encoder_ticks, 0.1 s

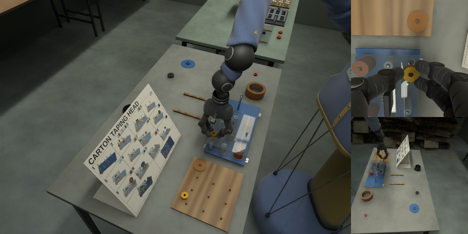R joints 130 1 -133 111 -38 25 -142, 651 101 134, -1 1 -100, 93 -37 -1, 16, tips 0 -21 176, 15 18 178, -15 18 178. Torso joints 647. Base. Camera 760 756 903, 5 -69 -73, -100 -8 0
3525,2054,538,3309,1611,2327,430,16,0,-21,176,15,18,178,-15,18,178,647,0,0,2048

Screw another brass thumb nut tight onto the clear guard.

3519,2058,543,3308,1600,2325,428,2,0,-9,172,15,9,175,-15,7,174,647,0,0,2048
